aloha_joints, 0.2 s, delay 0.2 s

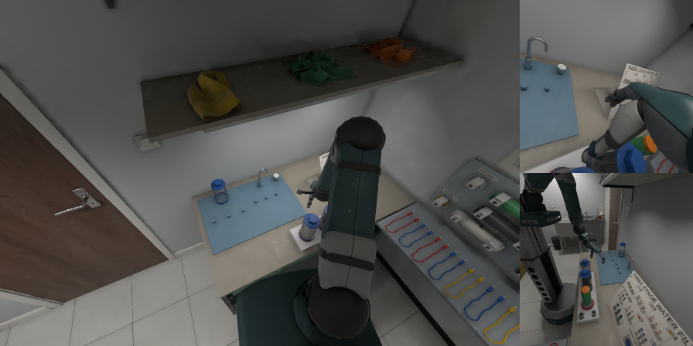R joints 24 53 117 -27 8, 536 -191 241, 5 8 -100, 86 -51 0, 96, tips 15 -10 124, 24 103 125, 6 104 126. Torso joints 889. Base. Head -10 49. Camera 16 159 1078, 65 -11 -75, -17 -98 0
[0.420, 0.918, 2.035, -0.465, 0.147, 1.00, 0.015, -0.010, 0.124, 0.024, 0.103, 0.125, 0.006, 0.104, 0.126, 0.889, 0.000, 0.000, 0.000, -0.175, 0.854]

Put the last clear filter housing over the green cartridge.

[0.224, 0.957, 1.936, -0.406, 0.123, 1.00, 0.015, -0.010, 0.124, 0.024, 0.103, 0.125, 0.006, 0.104, 0.126, 0.889, 0.000, 0.000, 0.000, -0.174, 0.854]
